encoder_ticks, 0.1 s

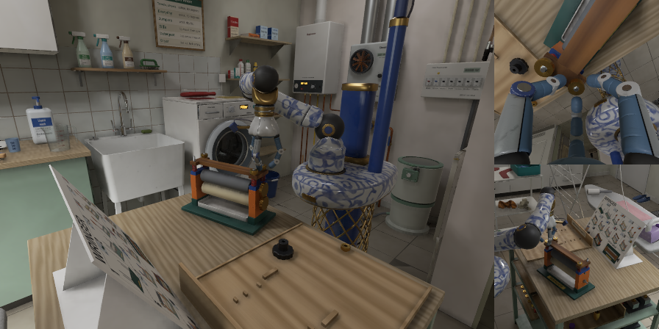R joints 64 67 107 117 -62 94 -143, 428 -10 196, 0 0 -100, -94 -33 0, 35, tips 0 -25 147, 22 12 146, -22 13 146. Torso joints 568. Base. Camera 1005 517 444, -66 -69 -30, -72 69 1
2780,2813,3266,3374,1341,3116,423,35,0,-25,147,22,12,146,-22,13,146,568,0,0,2048

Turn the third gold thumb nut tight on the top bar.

2765,2858,3292,3375,1315,3160,196,35,0,-26,146,23,13,146,-22,13,147,568,0,0,2048
